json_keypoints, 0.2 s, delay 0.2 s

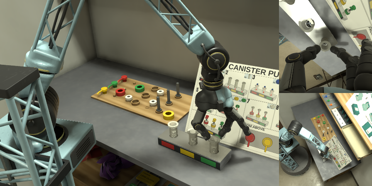R 315 -494 968, 1 -3 -100, 52 -85 3, 28, tips 0 -27 175, 30 108 170, 0 24 177, -30 103 173. Camera -602 -660 1637, 80 37 -48, 37 -92 -10
{"arm": {"points": [313.8, -490.3, 1087.7, 302.6, -473.6, 967.1, 327.5, -514.0, 968.5], "thumb": [0.0, -26.5, 175.4], "index": [30.3, 108.2, 170.0], "middle": [0.0, 24.3, 177.4], "ring": [-30.3, 102.5, 173.1]}}

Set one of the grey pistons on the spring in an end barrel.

{"arm": {"points": [316.3, -482.0, 1135.4, 305.1, -465.4, 1014.7, 329.9, -505.6, 1016.1], "thumb": [0.0, -26.5, 175.5], "index": [30.3, 121.7, 159.7], "middle": [0.0, 24.3, 178.4], "ring": [-30.3, 122.6, 158.0]}}
